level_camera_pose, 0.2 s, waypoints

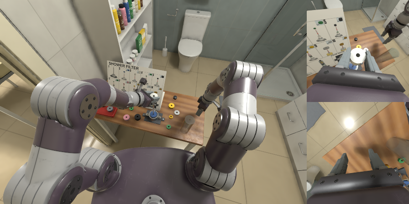R 319 727 420, 0 100 0, -64 0 -77, 64. L 4 560 415, 58 61 54, 68 0 -73, 42. Base. Head 0 56. Camera 817, 0 83 56, 100 0 0
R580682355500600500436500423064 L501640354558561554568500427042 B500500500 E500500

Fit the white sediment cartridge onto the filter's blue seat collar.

L500642354558561554568500427032
